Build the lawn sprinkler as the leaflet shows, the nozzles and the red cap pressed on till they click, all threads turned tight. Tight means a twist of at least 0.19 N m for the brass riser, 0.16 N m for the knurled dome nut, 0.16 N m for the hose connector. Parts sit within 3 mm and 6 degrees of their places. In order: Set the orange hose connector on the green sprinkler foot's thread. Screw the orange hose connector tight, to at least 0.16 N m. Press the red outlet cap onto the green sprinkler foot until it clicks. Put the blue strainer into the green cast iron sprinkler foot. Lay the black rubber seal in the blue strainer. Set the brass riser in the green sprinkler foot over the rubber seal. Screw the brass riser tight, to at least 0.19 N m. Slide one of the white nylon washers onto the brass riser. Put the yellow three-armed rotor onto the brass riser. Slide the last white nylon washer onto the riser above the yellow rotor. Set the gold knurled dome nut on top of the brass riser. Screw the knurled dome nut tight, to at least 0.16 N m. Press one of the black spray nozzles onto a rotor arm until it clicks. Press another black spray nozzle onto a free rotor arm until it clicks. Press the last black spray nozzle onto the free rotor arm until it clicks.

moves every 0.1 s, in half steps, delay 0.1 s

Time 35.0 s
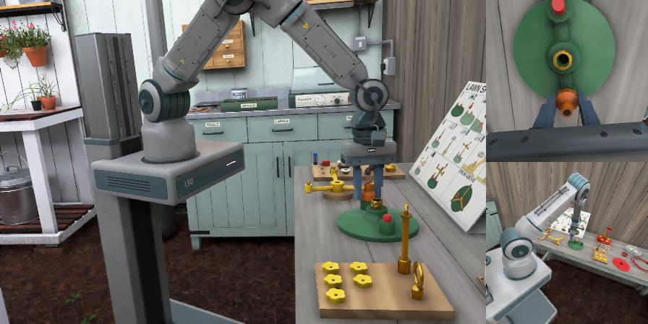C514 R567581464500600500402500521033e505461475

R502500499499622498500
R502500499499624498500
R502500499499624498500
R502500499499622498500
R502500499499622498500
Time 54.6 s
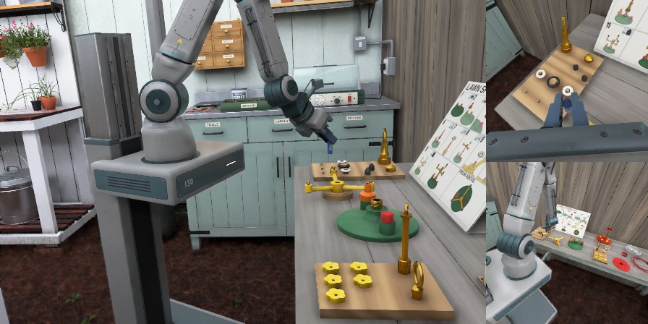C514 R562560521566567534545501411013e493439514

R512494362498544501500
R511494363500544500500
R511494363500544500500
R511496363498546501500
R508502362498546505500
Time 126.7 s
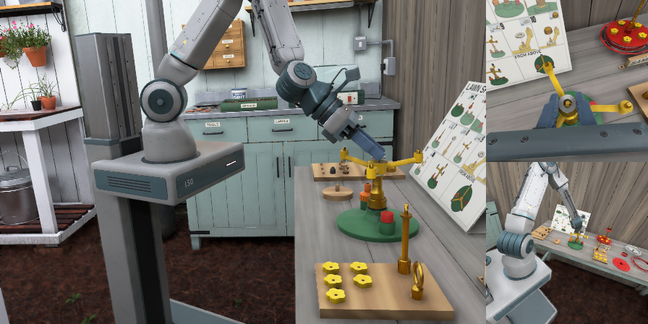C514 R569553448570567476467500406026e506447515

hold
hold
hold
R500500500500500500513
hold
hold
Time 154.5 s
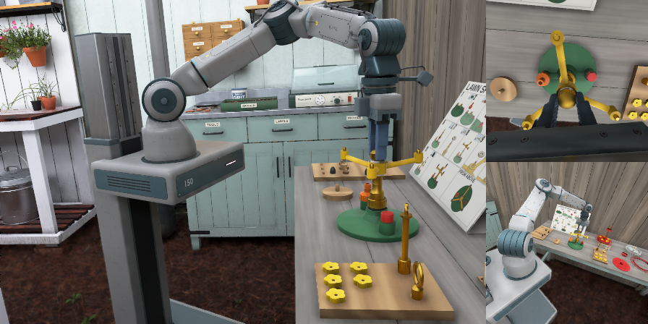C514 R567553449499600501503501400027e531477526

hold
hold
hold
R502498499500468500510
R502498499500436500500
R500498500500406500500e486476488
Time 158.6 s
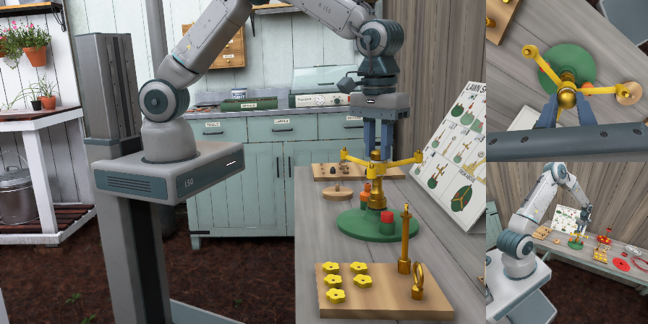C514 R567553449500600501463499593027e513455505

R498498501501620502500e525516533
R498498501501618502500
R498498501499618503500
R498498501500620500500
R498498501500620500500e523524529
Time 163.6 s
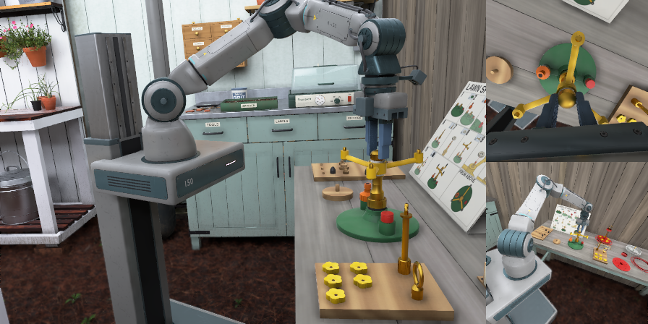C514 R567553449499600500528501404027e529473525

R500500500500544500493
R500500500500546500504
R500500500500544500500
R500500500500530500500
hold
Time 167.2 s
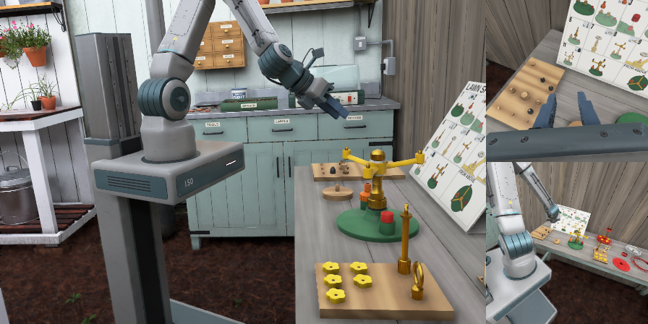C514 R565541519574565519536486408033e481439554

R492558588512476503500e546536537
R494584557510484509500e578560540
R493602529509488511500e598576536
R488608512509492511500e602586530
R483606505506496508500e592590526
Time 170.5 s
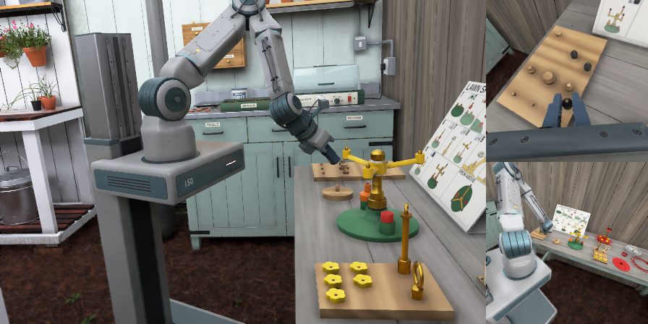C514 R564573527563575522530503405015e504457562

R479434374492578517500e428426464
R478432372491582508500
R476432373489582500500
R476432373488580492500
R478430377487578484500
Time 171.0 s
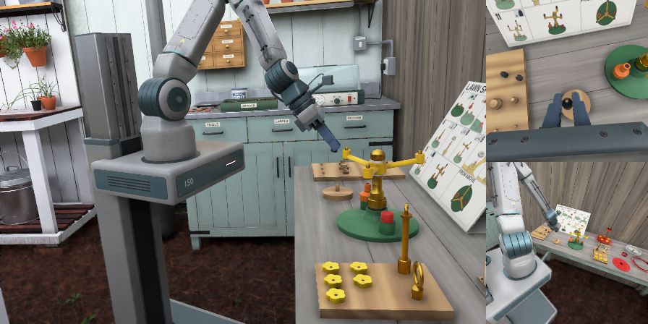C514 R558556495555580476462498407015e488442554

R478434383486572478500
R483458409487556480500
R489484439489538485500
R496498469494520492500
hold
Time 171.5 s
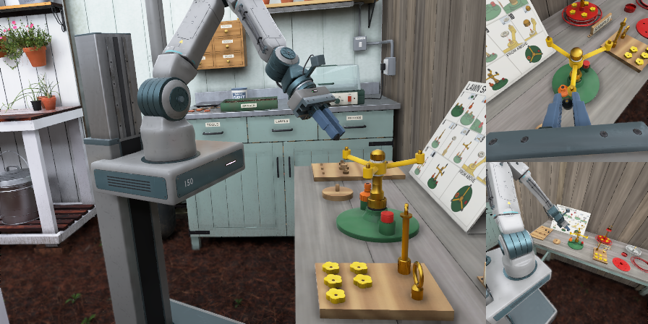C514 R553545472546569444423500436015e492449564

R498500496499500498500
hold
hold
hold
hold
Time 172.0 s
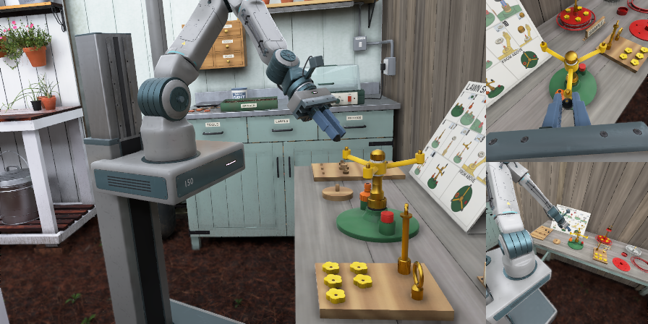C514 R553545472546568443422500437015e493450564

R508502492497500499500
R514504483495500498500
R519506479492500497500
R517508480494500496500e538546523
R510512487497500497500e532542523
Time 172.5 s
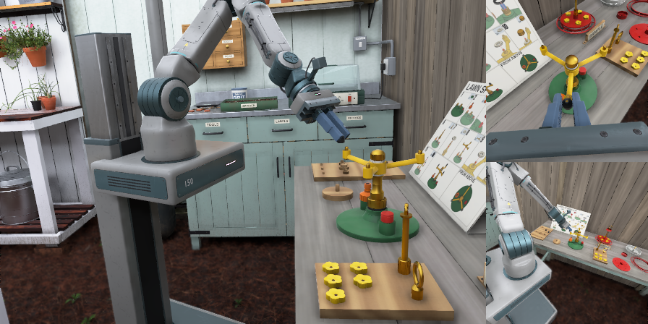C514 R556546468547565440422499437015e499456568

R502514495e523532518
R499516498e517524514
R498516501e515520509
R501512497e510512502
R504510494e509506496
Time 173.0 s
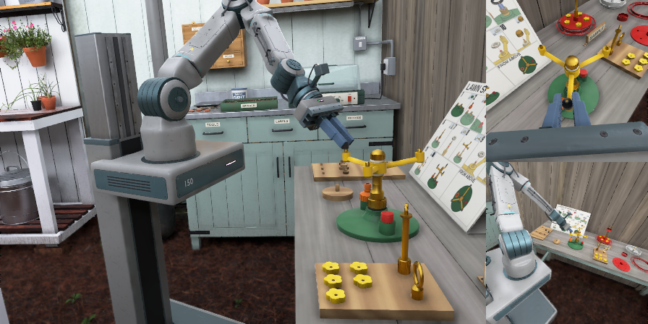C514 R557549467548563439422499437015e503463571

R505508491e510500489
R508508488e512500488
Re513504490
hold
R505508491
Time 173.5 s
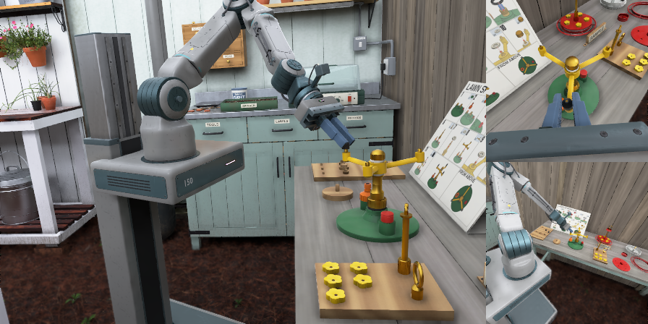C514 R557549467548564440422500437016e504462570

hold
hold
hold
R502506495
R504506494
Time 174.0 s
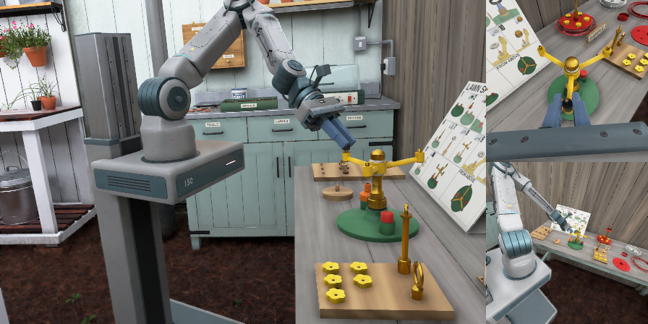C514 R557550466548564440422500437015e504462569

hold
hold
R503512497
R501518497498500501500
R500524500
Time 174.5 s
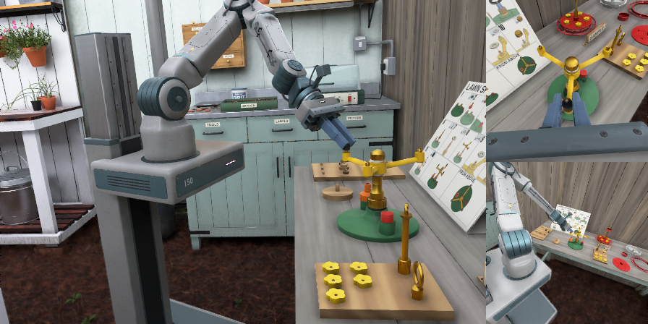C514 R557550466548563440422500437015e505463570

R500528500498500501500
R500534500498500501500
R499538503
R498532501e516528506
R500530500e512514497
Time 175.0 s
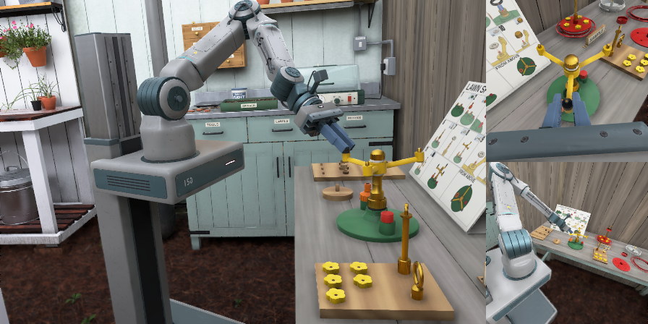C514 R557552466550560437422500438016e508471575

Re510508493
hold
hold
R502516499508500508500
R503502497513500510500
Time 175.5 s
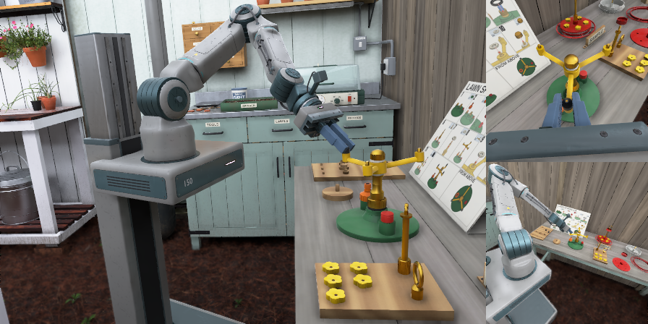C514 R557552466550560437422499438015e508471575

R504490494516498511500
R503480492512498508500
R504480494
R501490497503500501500
hold
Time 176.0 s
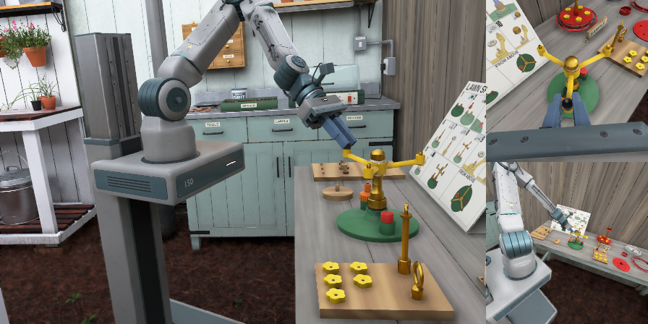C514 R558549466546568443422500437015e502455562

hold
R500506500
R501512502
R501512502
R500508500500500500513
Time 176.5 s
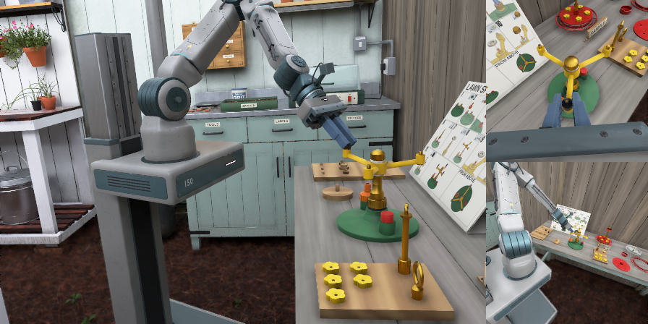C514 R558550466546568443422500437015e503457564

hold
hold
hold
hold
hold
R491482515
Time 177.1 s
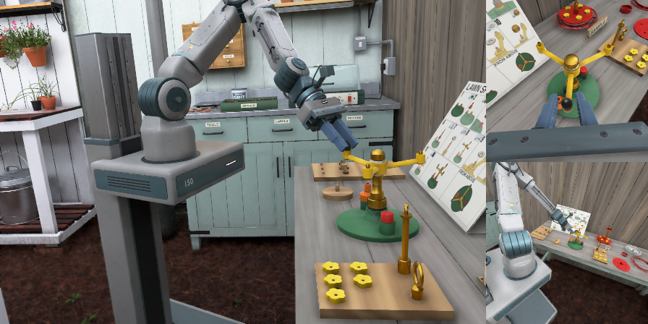C514 R558551466546568443422500437028e504458564

R481466532500498500500
R473478564500490500500
R476504591500484500500
R495522611498480501500
R516526619497478499503
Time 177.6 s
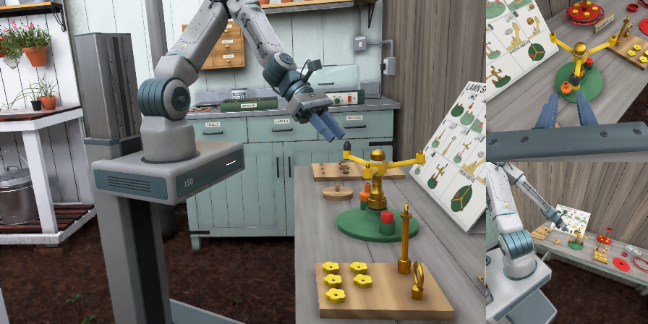C514 R553549483551568448429500430028e490455575

R524534622499478498500
R522540623499476498500
R517548621499474498500e458570584
R521556615500470500500e466580578
R545562600501470502500
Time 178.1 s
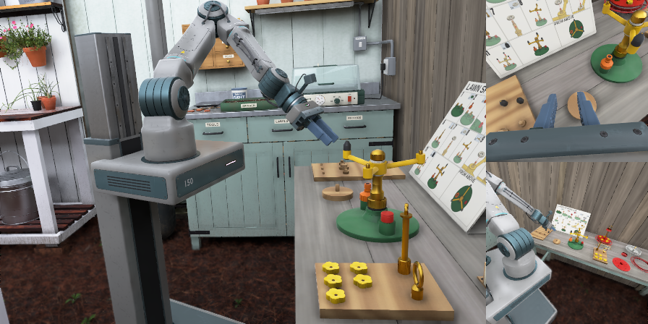C514 R559559514563566459446500416031e479471596

R573562578501470502500
R596560561502474499500
R599556553501478497500
R584548538499484498500
R559536520499490498500
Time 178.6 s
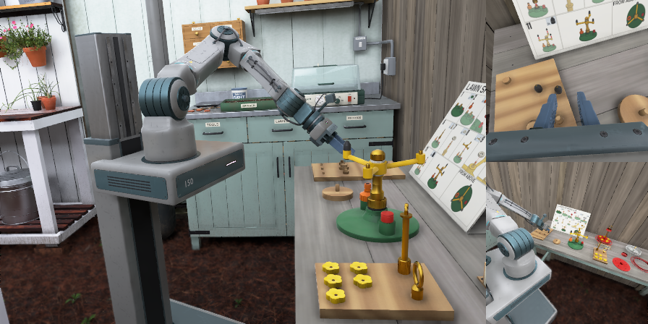C514 R580574530570566473464500407031e489488600

R531520506
hold
hold
hold
R512512493
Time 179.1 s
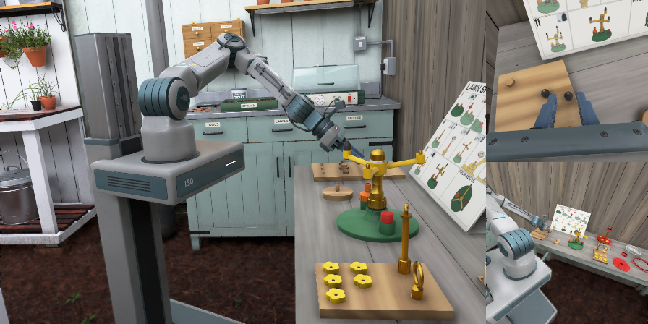C514 R584577531571566474466500406031e491491600

R522526486
R525534487
R519530489
R513520494
R507514497
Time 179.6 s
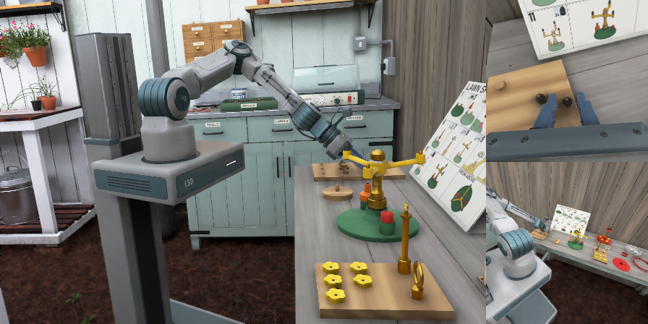C514 R589583528571566474466500406031e498498599

hold
R500502500
hold
R499500498500498500469
hold
R500500500500500500500
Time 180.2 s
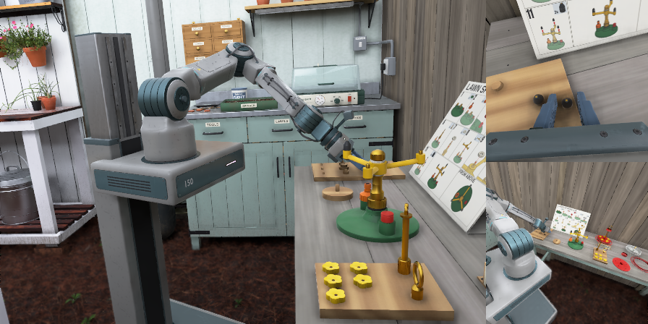C514 R589584528571566475467500406016e498499599

hold
hold
hold
R500472500
R500440500
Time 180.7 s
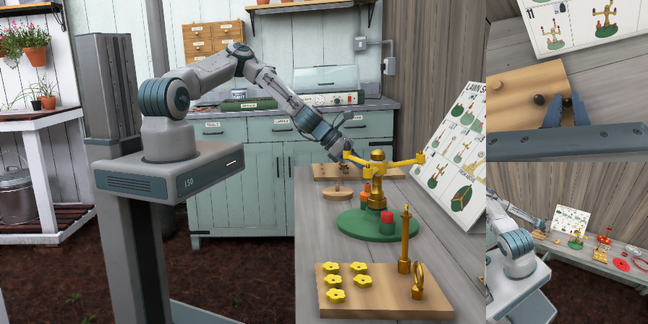C514 R589584528571566475467500406016e498498599

R499408498e481408476
R498392496
R496384486500506500500
R494388470500512500500
R486408441500526500500
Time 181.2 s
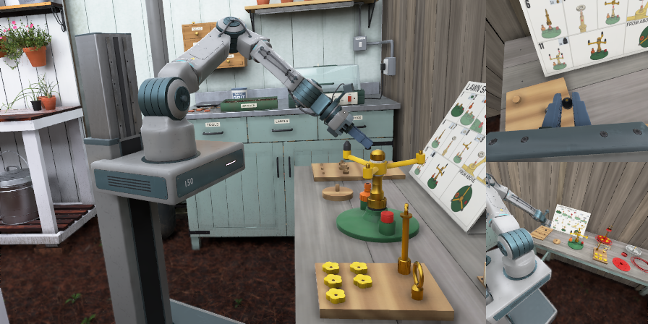C514 R589559527570566473464500407016e491469588

R477432412500540500500
R469458387499552498500
R463476374499560498500
R459486370500562500500
R459488370500562500500
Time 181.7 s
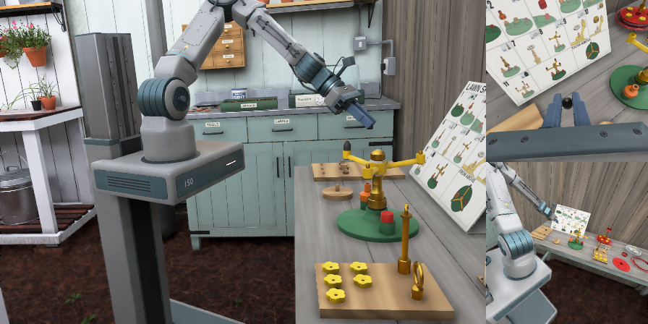C514 R582546502554565448430500428016e493453569

R457486370500562500500
R456486373500562500500
R457486375500562500500
R454490374501562502500e550502418
R454494378509564505500
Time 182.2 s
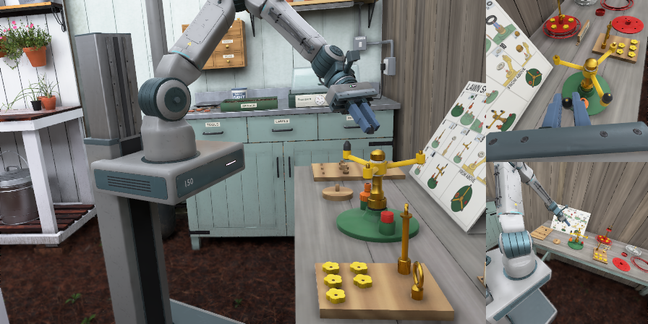C514 R571543469519566427403500475016e504451550

R454500378513564505500
R455502380508562503500e549518390
R457504386499558503500e543526392
R468508409491544499500e536528417
R478514438488528498500e528526449
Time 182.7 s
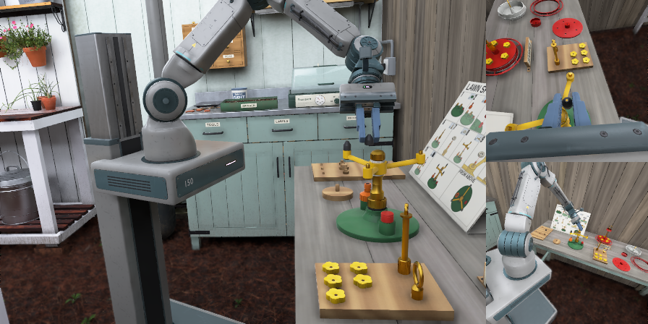C514 R560543439478569431404497528016e515455524

R488512472491512499500e517516480
R496506491496504500500e508508492
hold
hold
R494502487504500498500
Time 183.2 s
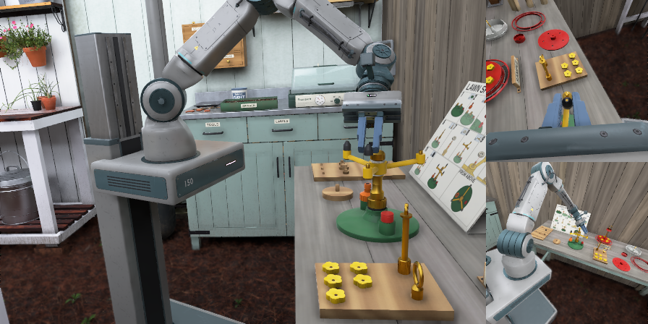C514 R558545434472566430407500537016e518458521

R488504472507500495500e491492469
R484506463507500495500e486488456
R487508469507500495500
R492510482
R499514494
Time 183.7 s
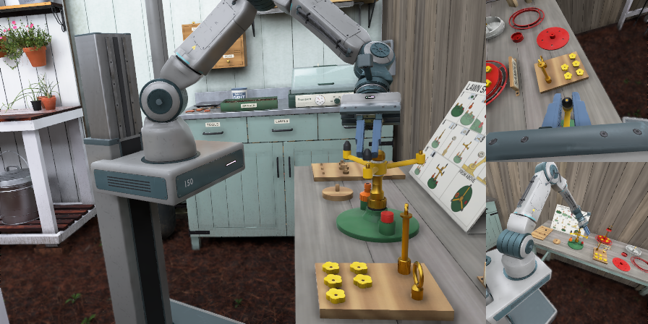C514 R555547427474570433407501537016e515456513

R500516500
R500516500
R501512502
R504506505
R507506510
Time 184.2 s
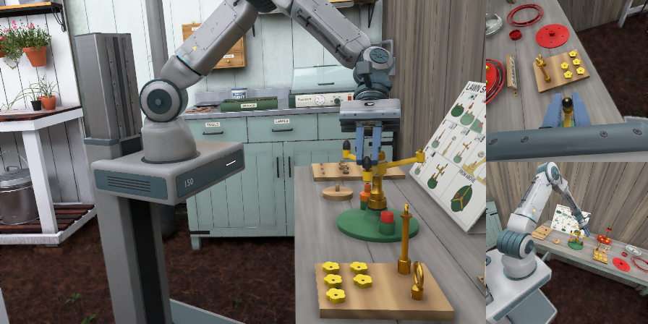C514 R555550427474570433407501537016e517457513

R507506512
R507506512
hold
R505506507
hold
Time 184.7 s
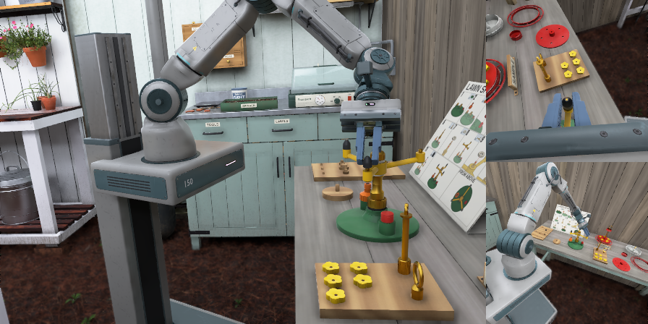C514 R555550428474569433407501537016e517458514

hold
R504510505
R502516504504500498500
R502522504506500498500
R502528504
R502534504506500499500
R502536506506500499500
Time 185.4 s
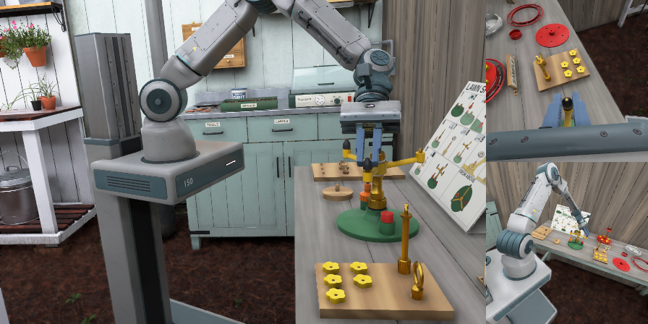C514 R555551428474569433407502537016e518458514

R502536506
hold
hold
R504512505503500501500
R504498505499500503500
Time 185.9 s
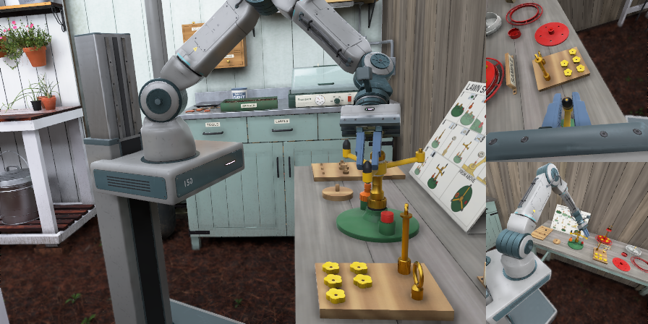C514 R555552428474569433407502538016e518459514

R504484505495498504500
R502474506493500505500
R502476504
hold
hold
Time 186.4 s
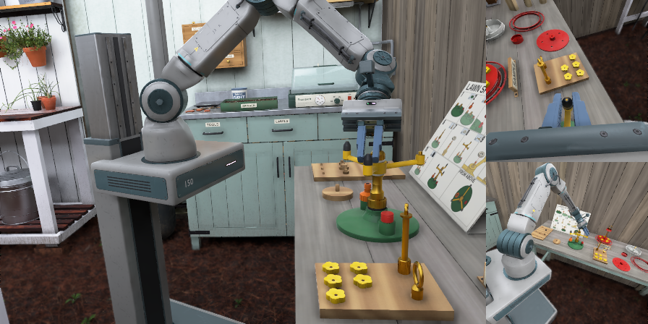C514 R556549429472566430407500537016e518458516

hold
R500502500496500502500
R500510500493500503500
R498510501
R498508501497500503513
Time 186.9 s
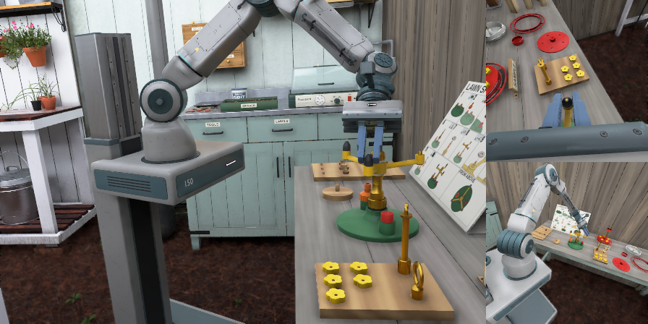C514 R556550428471563428407500538016e520460517

hold
hold
hold
R503472507502498499500
R506442519504496500500
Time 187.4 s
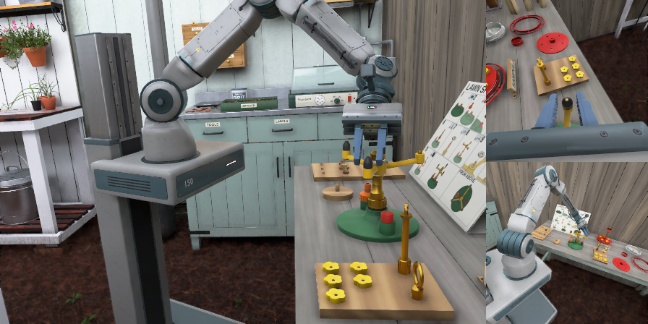C514 R556549429470563428407499537029e519460517

R514432544514486503500
R522446571527472508500
R531470602540450511500
R536492624549434512500
R539504636550422509500e426446495
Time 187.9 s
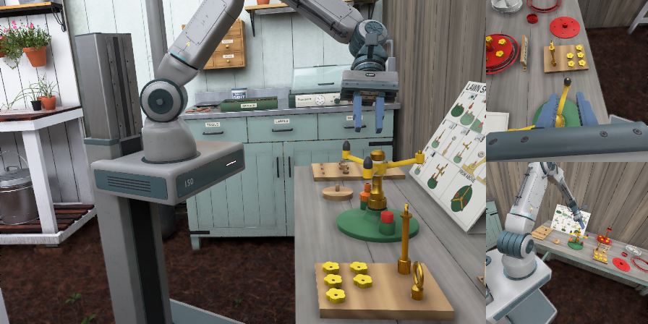C514 R562538449487579440401487504029e503444517

R542506639545416504500
R543506640539412499500
R543504640534412492500e438470468
R543504640527410486500e442476455
R542500639519410479500e450484450
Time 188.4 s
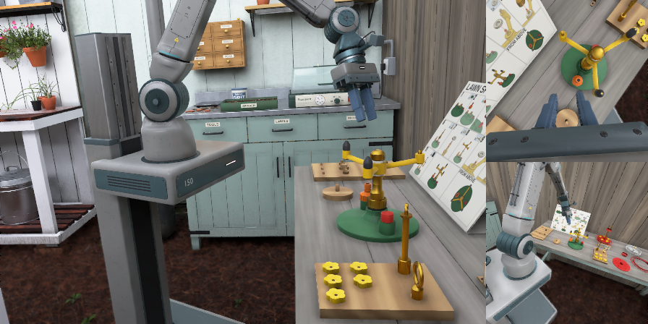C514 R573539485524593473427498431029e486435512

R543498640512410473500e463492450
R544498642505410467500e478500449
R543496640500414461500e492506456
R541496635496420456503e507506480
R531504607495440463500
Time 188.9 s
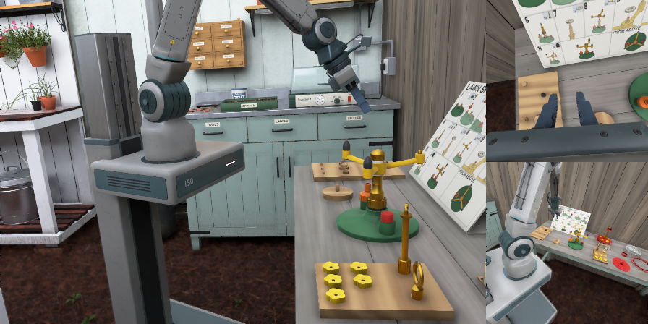C514 R583537519558581507497510401032e481435503

R522514576495460474500
R515518555496472480500
R512516547496474480500
R512530543497478482500
R514558538497482482500
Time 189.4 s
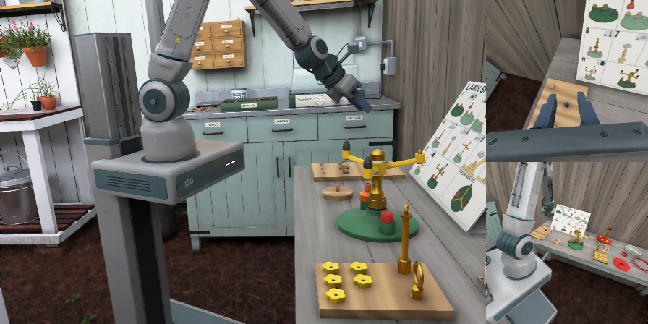C514 R587542535569569522526504404032e488436516

R512584528496488486500
R508596514497494493500
R503598503499498498500
R504598498
R503592501
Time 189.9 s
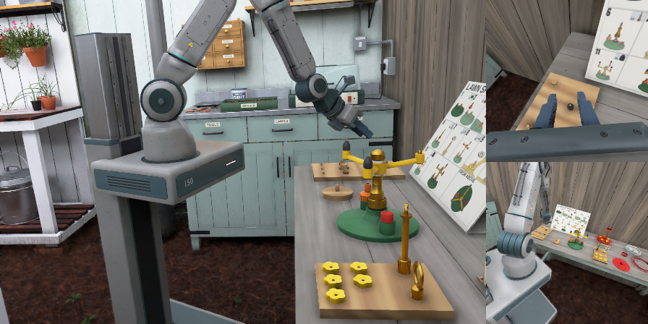C514 R589565539572565524532500405032e508448525

R503576503
R501552502
R500524500
hold
hold
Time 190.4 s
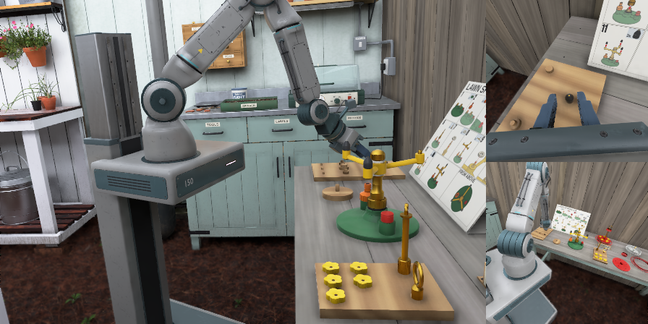C514 R590576539572565524532500405032e516456527

hold
R509516501
R520530500
R525538502
R521532504
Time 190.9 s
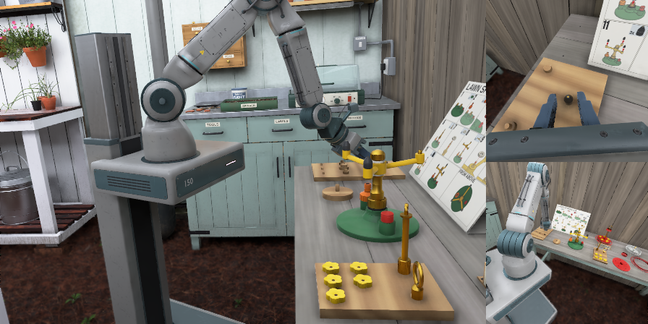C514 R593581539572565524532500405032e520460528

R513522505
R508514503
hold
hold
hold
